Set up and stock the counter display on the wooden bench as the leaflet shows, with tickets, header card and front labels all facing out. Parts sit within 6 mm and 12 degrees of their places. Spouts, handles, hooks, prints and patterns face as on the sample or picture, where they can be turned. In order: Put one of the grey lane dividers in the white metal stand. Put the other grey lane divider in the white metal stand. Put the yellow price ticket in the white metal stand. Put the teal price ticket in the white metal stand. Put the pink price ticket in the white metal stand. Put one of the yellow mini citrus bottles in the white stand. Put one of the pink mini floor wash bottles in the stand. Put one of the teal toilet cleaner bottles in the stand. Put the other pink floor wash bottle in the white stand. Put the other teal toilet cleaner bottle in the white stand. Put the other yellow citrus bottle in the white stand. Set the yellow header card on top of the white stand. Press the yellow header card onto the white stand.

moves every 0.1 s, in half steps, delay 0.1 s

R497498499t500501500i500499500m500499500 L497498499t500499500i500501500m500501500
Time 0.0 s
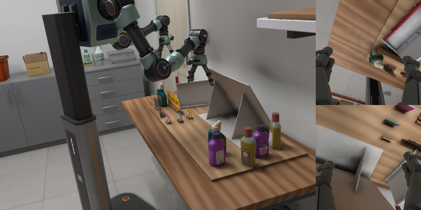C519 R545595629499600500434500575126t500425646i512574647m488574647e491563576 L503580734500600500566500425126t500575645i512426647m488426647e438540692

R493508492505506497500t500509500i500491500m500491500 L488504507499502498500t500491500i500509500m500509500
R489522481512518493500t500512500i500488500m500488500 L471510518497506495500t500488500i500512500m500512500
R476530470517530493500t500511499i500489499m500489499 L451520527497510490500t500489500i500511500m500511500
R464528461516542496500t500508499i500490499m500490499 L439524530496514489500t500492500i500511500m500511500
R448520456507554501500t500506500i500489500m500489500 L426530519499520487500t500494500i500511500m500511500
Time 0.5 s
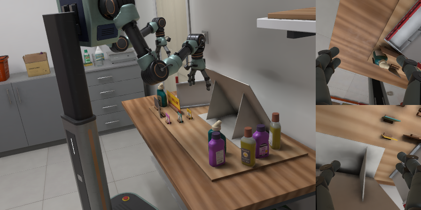C519 R541601623504599509451494587102t500439645i512559647m488559647e486562560 L495584739505600497561495421104t500561646i512441647m488441647e430547694

R434510452499566507500t500506500i500488500m500488500 L413534505504526486500t500494500i500511500m500511500
R423504449494574510500t500506500i500488500m500488500 L414534493507528487500t500494500i500511500m500511500
R420500448492574509500t500507500i500488500m500488500 L427526488508524491500t500493500i500511500m500511500
R420498448493574508500t500508500i500489500m500489500 L447518486508518493500t500492500i500511500m500511500
R419498447495576507500t500509500i500495500m500495500 L461512488504514495500t500492500i500511500m500511500
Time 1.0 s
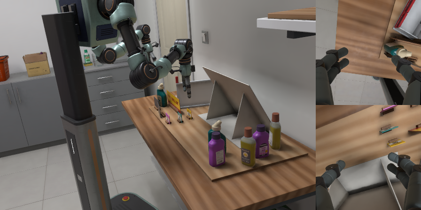C519 R522603610502600503512497599075t500449646i512541647m488541647e475559544 L476591738515599501542494409077t500551646i512458647m488458647e411561688

R422498447496574505500t500509500i500496500m500496500 L478506494503508498500t500491500i500512500m500512500
R423498449497572504500t500509500 Lt500491500i500512500m500512500
R434496457499562503500t500498500 Lt500491500i500512500m500512500
R444496462499552503500t500506499i500492499m500492499 L499498498t500489500i500513500m500513500
R457498472498540501500t500504500i500499500m500499500 Lt500488500i500512500m500512500
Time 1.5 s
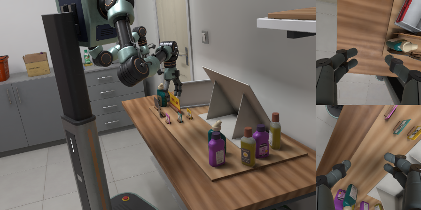C519 R504602598500600500566500575062t500457646i512536646m488536646e469548526 L474592737516599502538495408045t500537646i512475647m488475647e408562687

R470498483500526500500t500508500i500495500m500495500 Lt500487499i500506499m500506499
R482498492500514500500t500502500i500503500m500503500 Lt500487499i500505499m500505499
R491498496500506500500 Lt500493500i500502500m500502500
Ri500503500m500503500 Lt500494498i500507498m500507498
Lt500497500i500501500m500501500
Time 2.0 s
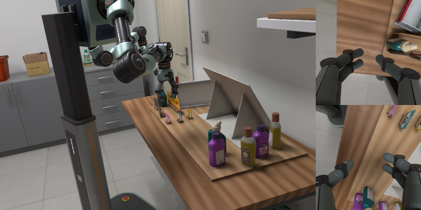C519 R500602595500600500575500566056t500463645i512536646m488536646e467545523 L474592737516599502538495408020t500522645i512484646m488484646e409562687

Lt500495499i500503499m500503499
Lt500488496i500508497m500508497
Lt500499500i500500501m500500501
R496498497 L496498500t500495498i500503499m500503499
Lt500504503i500494502m500494502
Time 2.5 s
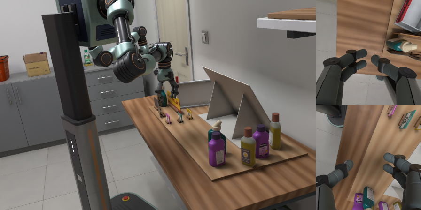C519 R500602595500600500575500566057t500463645i512536646m488536646e467545522 L474592737516599502538495408009t500514643i512489645m488489645e408562687

L496498500
hold
hold
hold
B499501496
B499503489
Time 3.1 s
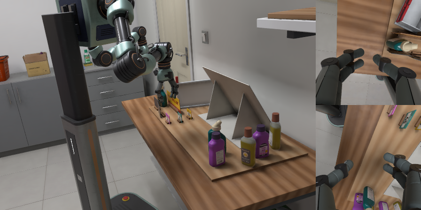C519 R499602595500600500575500566057t500463645i512536646m488536646e467545522 L474592737516599502538495408016t500517646i512484646m488484646e408562687

B498505480
B497506473
B495508465
B495510458
B495512452
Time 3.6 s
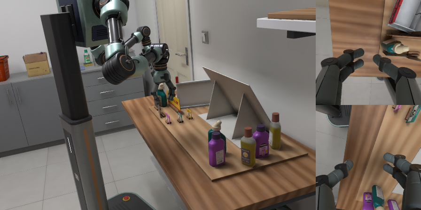C519 R493602586500600500582500557057t500463645i512536646m488536646e453545518 L483592731516599500528495404016t500517646i512484646m488484646e413562688

B494513447
B493515440
B492516433
L496498500 B492517430
B492518426
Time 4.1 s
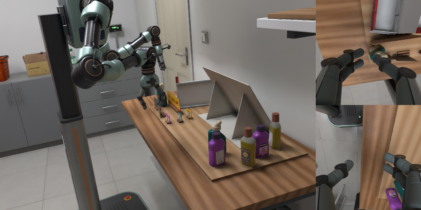C519 R477602571500600500593500537057t500463645i512536646m488536646e423545513 L500592714516599496506495400016t500517646i512484646m488484646e422562689

B492520421
B491520418
B491521416
B491521416
B491521416
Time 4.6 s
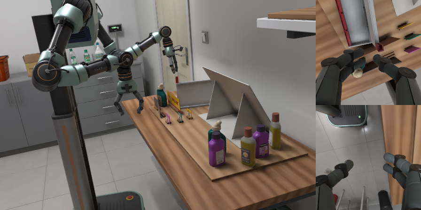C519 R451602558500600500600500508057t500463645i512536646m488536646e382545519 L516592687514599492475495403016t500517646i512484646m488484646e434562687

B491520415
B491521415
B491521415
B491520420
B492519422
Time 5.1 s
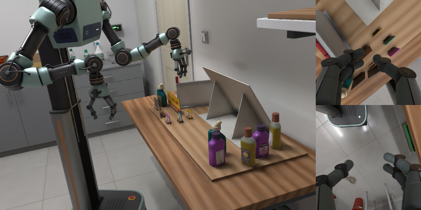C519 R422602553500600500597500477057t500463645i512536646m488536646e344545537 L523592656511599488447495415016t500517646i512484646m488484646e444562680

B492518425
B492517428
B492516432
B493516437
B494514444
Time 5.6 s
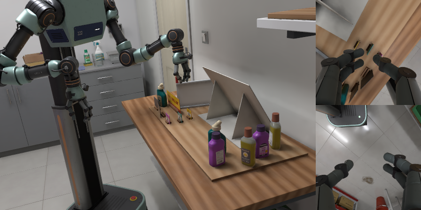C519 R397602555500600500588500453057t500463645i512536646m488536646e318545560 L521592629507599486427495432016t500517646i512484646m488484646e452562673

B495512451
B495510458
B496509464
B497507472
B497505478
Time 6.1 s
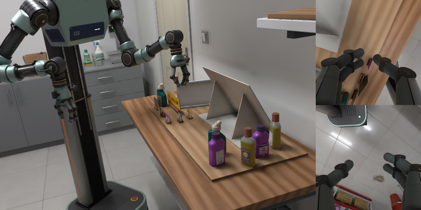C519 R383602560500600500580500440057t500463645i512536646m488536646e306545577 L518592614505599485418495444016t500517646i512484646m488484646e455562668

B498503486
hold
hold
hold
hold
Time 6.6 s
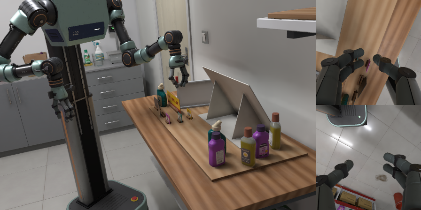C519 R381602561500600500579500438057t500463645i512536646m488536646e304545580 L517592612505599484416495446016t500517646i512484646m488484646e456562667

hold
hold
L488508520500504500500
L477520541499508498500
L465534564499512498500
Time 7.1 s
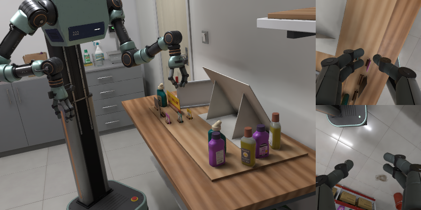C519 R381602561500600500579500438057t500463645i512536646m488536646e304545579 L514594615504599484415496448016t500517646i512484646m488484646e453564671

L456540580499516498500
L448548591499520498500
L448550591499520498500
L448552591498522497500
L447552594498524497500
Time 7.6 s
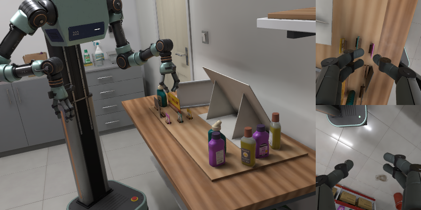C519 R381602561500600500579500438057t500463645i512536646m488536646e304545579 L502607638504598482407497464016t500517646i512484646m488484646e441569699

L447550594498522497500
L446552592498522497500
L448550587497520499500
L454544574497518499500
L463538560499514498500
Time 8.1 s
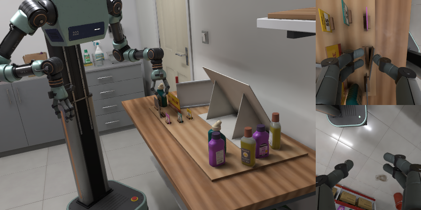C519 R381602561500600500579500438057t500463645i512536646m488536646e304545579 L488620660503598480402499482016t500517646i512484646m488484646e433560730

L473532545499510498500
L484528525
L494524510500502500500
L498514501
hold
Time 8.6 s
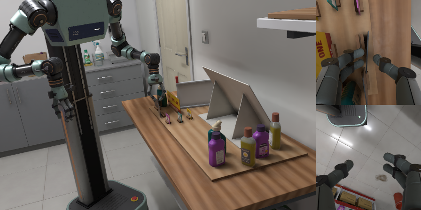C519 R381602561500600500579500438057t500463645i512536646m488536646e304545579 L484627667502598479401500487016t500517646i512484646m488484646e430556736

L500500500
hold
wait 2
L502498499
hold
hold
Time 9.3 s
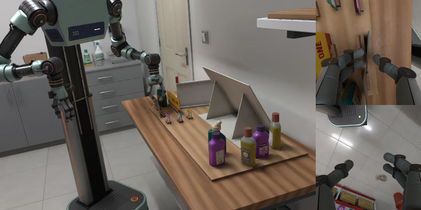C519 R381602561500600500579500438057t500463645i512536646m488536646e304545580 L485627666502598479401500487016t500517646i512484646m488484646e430556736

L500500500
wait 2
L500518500
L500534500
L500540500
L500534500
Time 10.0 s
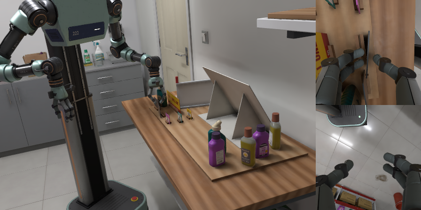C519 R381602561500600500579500438057t500463645i512536646m488536646e304545580 L485633666502598479401500487016t500517646i512484646m488484646e428558733

L498526501
L499520503
hold
L500502500
hold
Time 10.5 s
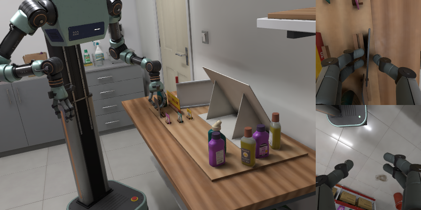C519 R381602561500600500579500438057t500463645i512536646m488536646e304545579 L485638666502598479401500487016t500517646i512484646m488484646e427559731

L500500500
Lt500495500i500504500m500504500
Lt500494500i500505500m500505500
Lt500494500i500505500m500505500
Lt500494500i500505500m500505500
Lt500494500i500505500m500505500
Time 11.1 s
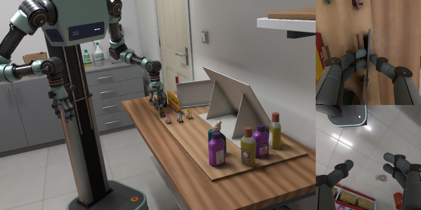C519 R381602561500600500579500438057t500463645i512536646m488536646e304545579 L485638666502598479401500487004t500510646i512489647m488489647e427559731

Lt500495500i500505500m500505500
L498496501t500498499i500501500m500501500
L498484501t500494497i500504498m500504498
L500466500t500489494i500507496m500507496
L501444502t500486493i500510495m500510495
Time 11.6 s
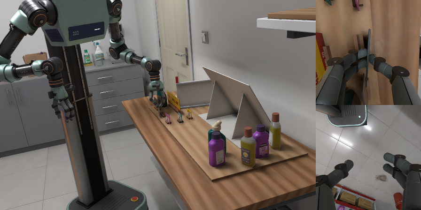C519 R381602561500600500579500438057t500463645i512536646m488536646e304545579 L485634666503598479401500487000t500507646i512492647m488492647e428558732

L501424502
L505404502500502500500
L515392498t500488494
L538394495500506500500
L563408490500512500500
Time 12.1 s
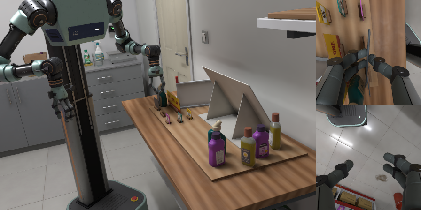C519 R381602561500600500579500438057t500463645i512536646m488536646e304545579 L488610666503598479401500489000t500507645i512492646m488492646e443549744

L588420485501516502500
L601438484503518501500
L611448493502522499500
L612454511500526500500
L607460539501530502500
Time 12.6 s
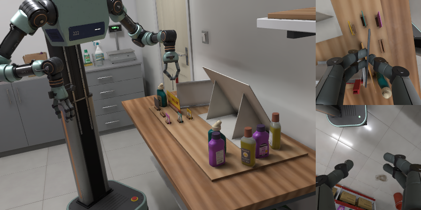C519 R381602561500600500579500438057t500463645i512536646m488536646e304545579 L515593664498598480400500508000t500507645i512492646m488492646e470542740

L595468563500534504500
L583474586500536504500
L569482599499534503500
L558490607497532504500
L547500611497528504500
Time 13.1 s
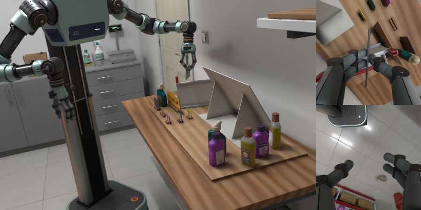C519 R381602561500600500579500438057t500463645i512536646m488536646e304545579 L537588686488598482407496537000t500507645i512492646m488492646e481523746

L533516603
L518532584501500497500
L496552562501480493500
L478568538501462490500
L462584519500448488500
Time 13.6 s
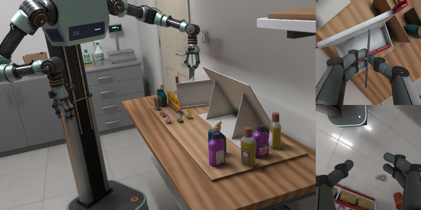C519 R381602561500600500579500438057t500463645i512536646m488536646e304545579 L540599706492598481405498531000t500507645i512492646m488492646e481509753

L456592507498442488500
L461582497499450489500
L475564491498466492500
L487552485499482494500
L494542481
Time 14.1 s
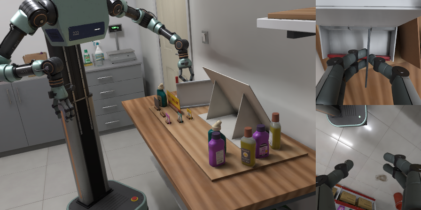C519 R381602561500600500579500438057t500463645i512536646m488536646e304545579 L532619706508598479400506494000t500507645i512492646m488492646e471521755

L499530478
L501522481500500500500
L500512488
hold
hold
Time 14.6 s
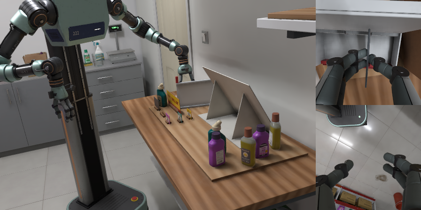C519 R381602561500600500579500438057t500463645i512536646m488536646e304545579 L533624702508598479400507493000t500507645i512492646m488492646e467532750

hold
hold
hold
L496498500
hold
hold
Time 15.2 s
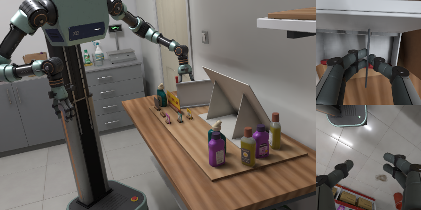C519 R381602561500600500579500438057t500463645i512536646m488536646e304545580 L532624702508598479400507493000t500507645i512492646m488492646e467531751

hold
L497498499501500502500
L498500497499500503500
L497504495
L498506497
L499508498
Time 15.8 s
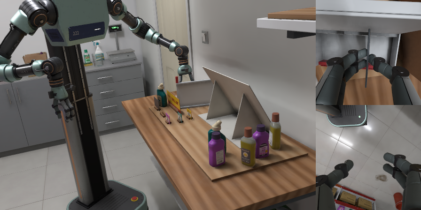C519 R381602561500600500579500438057t500463645i512536646m488536646e304545580 L532625701507598479400505493000t500507645i512492646m488492646e467533750

L499508498
L498510497
L499510498
L497510499
L498510501
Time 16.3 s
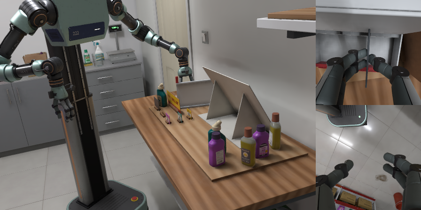C519 R381602561500600500579500438057t500463645i512536646m488536646e304545579 L532628701507598479400505493000t500507645i512492646m488492646e466537748

L498508501
L498508501
L498508501
L499508498
L499506498
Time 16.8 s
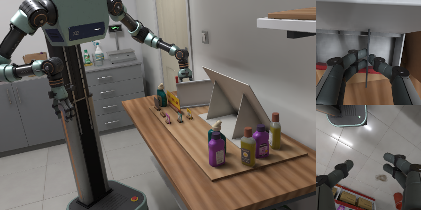C519 R381602561500600500579500438057t500463645i512536646m488536646e304545579 L532631701507598479400505493000t500507645i512492646m488492646e465539746

L498506501
L498508501
L497508499
L497508499
L498508501
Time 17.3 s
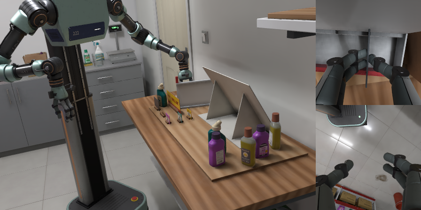C519 R381602561500600500579500438057t500463645i512536646m488536646e304545579 L532634701507598479400505493000t500507645i512492646m488492646e464541744

hold
hold
hold
Lt500494498i500505498m500505498
Lt500499500i500501500m500501500
Lt500501500i500499500m500499500
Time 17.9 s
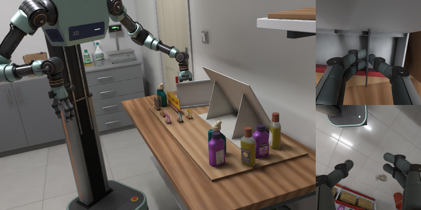C519 R381602561500600500579500438057t500463645i512536646m488536646e304545579 L532634701507598479400505493000t500507646i512492646m488492646e464542744

Lt500502500i500497500m500497500
Lt500504499i500496499m500496499
Lt500508500i500493500m500493500
L500500500t500507500i500495500m500495500
hold
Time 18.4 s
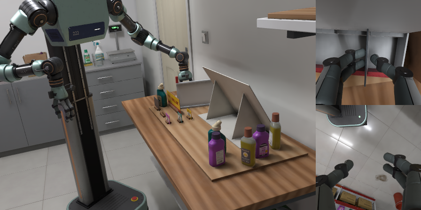C519 R381602561500600500579500438057t500463645i512536646m488536646e304545579 L532634701507598479400505493013t500515646i512485646m488485646e464542744

hold
hold
L498486501
L498466501
L497452502502502499500
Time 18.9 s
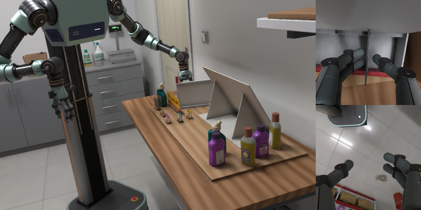C519 R381602561500600500579500438057t500463645i512536646m488536646e304545579 L532632701507598479400505493016t500517646i512484646m488484646e465540746

L497448502502508499500
L497450502505520497500
L497454504510536497500
L498458508514554497500
L497458511519566496500
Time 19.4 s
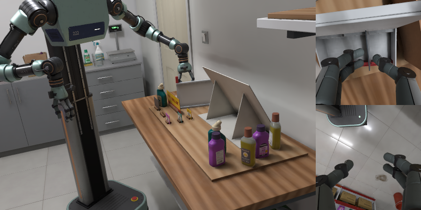C519 R381602561500600500579500438057t500463645i512536646m488536646e304545580 L532619702505599485402508519016t500517646i512484646m488484646e470528752

L494456510520574498500
L489456509519578501500
L481458506516578505500
L468460504517578509500
L457462501514576513500
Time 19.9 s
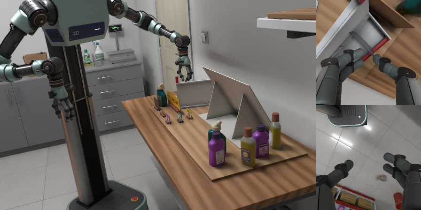C519 R381602561500600500579500438057t500463645i512536646m488536646e304545580 L528609705497600500438498579016t500517646i512484646m488484646e475519753

L448464497512574516500
L437468494509576520500
L428472490506576522500
L426478487501576522500
L426484482500576521500
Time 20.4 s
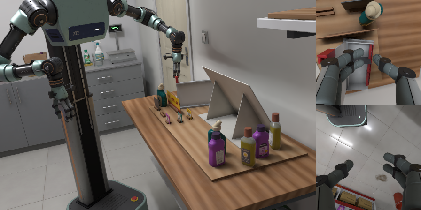C519 R381602561500600500579500438057t500463645i512536646m488536646e304545580 L511601703485598513505487599016t500517646i512484646m488484646e477513754

L428494478495576516500
L430500473493578513500
L431508472492580509500
L436516467492578507500
L438524468491576505500
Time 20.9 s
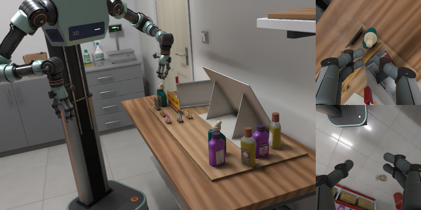C519 R381602561500600500579500438057t500463645i512536646m488536646e304545580 L493602696487597519570495572016t500517646i512484646m488484646e465529753

L445530467493570504500
L453542474495560503500
L462560478497546502500
L474574487499530503500
L490574494500514500500
